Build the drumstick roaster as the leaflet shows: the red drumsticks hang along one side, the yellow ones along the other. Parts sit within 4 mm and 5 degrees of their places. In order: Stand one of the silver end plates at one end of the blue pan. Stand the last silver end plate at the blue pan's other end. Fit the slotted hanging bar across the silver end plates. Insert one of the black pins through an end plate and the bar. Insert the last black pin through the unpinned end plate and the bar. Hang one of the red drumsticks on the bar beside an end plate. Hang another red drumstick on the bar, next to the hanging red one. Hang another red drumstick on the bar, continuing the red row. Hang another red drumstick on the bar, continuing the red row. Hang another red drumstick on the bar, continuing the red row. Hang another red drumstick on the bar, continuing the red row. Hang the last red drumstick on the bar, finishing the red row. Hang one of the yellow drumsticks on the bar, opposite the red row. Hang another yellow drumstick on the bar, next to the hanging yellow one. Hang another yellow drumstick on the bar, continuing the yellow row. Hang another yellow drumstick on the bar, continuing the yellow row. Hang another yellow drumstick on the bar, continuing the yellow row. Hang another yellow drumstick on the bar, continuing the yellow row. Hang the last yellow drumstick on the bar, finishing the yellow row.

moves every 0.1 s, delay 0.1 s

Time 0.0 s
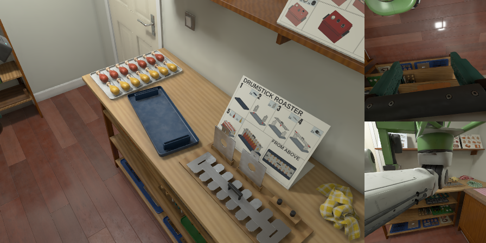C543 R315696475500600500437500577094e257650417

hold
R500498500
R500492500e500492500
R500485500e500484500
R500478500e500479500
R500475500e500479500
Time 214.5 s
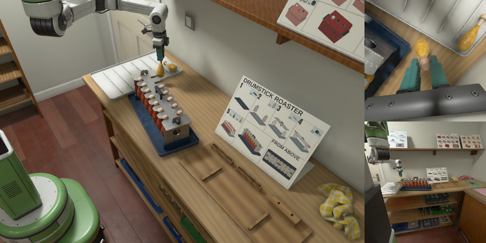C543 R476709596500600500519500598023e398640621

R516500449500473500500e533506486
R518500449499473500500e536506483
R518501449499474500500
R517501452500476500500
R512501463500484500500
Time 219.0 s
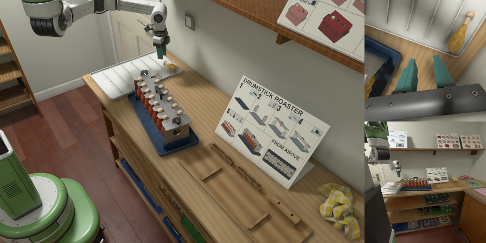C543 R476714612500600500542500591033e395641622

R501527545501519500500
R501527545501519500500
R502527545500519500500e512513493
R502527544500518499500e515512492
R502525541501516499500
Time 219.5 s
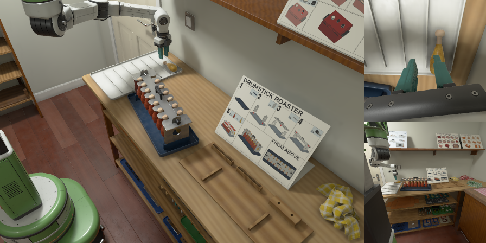C543 R477731639499600499572501569033e400650618

R501519530501513499500
R501512519501509499500
R501505509
hold
R501499500500500500500
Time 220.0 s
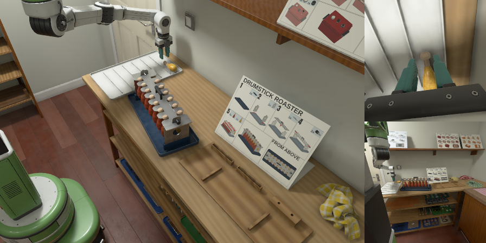C543 R477737648500600500581500559033e405653615

hold
hold
R500500499
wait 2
R500500499
hold
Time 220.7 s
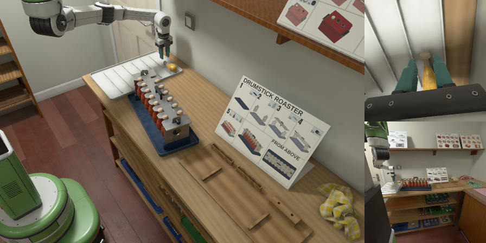C543 R477737648500600500581500559033e406653615

hold
hold
R500505500
R500512500
R499521500
R499525500500499500500
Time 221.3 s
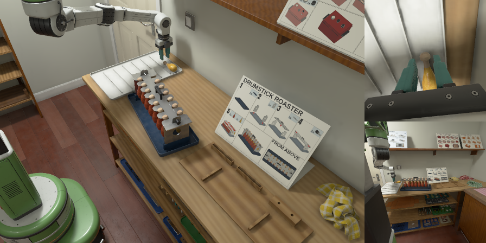C543 R477739648500600500581500559033e406655614

R500521500
R500514500
R500507500
R500504499
hold
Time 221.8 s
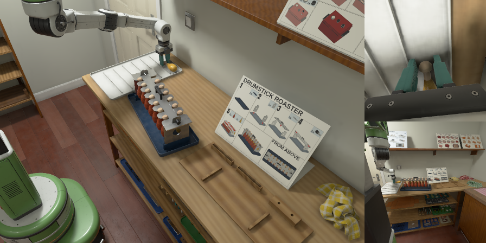C543 R477749648500600499580500560033e410660611

hold
R500499500500500500490
hold
hold
hold
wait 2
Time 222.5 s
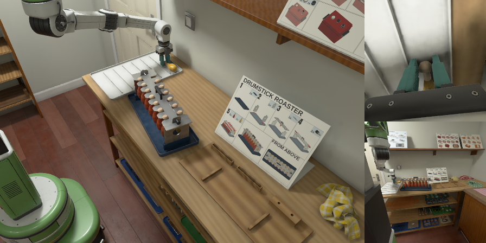C543 R477749648500600499580500560025e410660611

R500500500501500500497
hold
R500499500500500500500
hold
R500500500
hold
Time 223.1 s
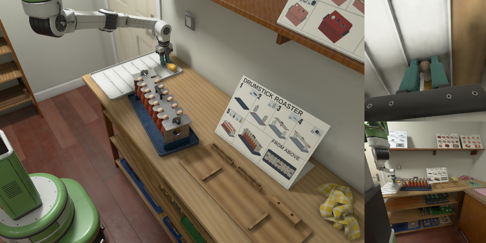C543 R477749648500600500580500560024e410660611

R500498500
R500491499
R500480499
R501464498499500499500e487479514
R502451497
R503444496498500498500
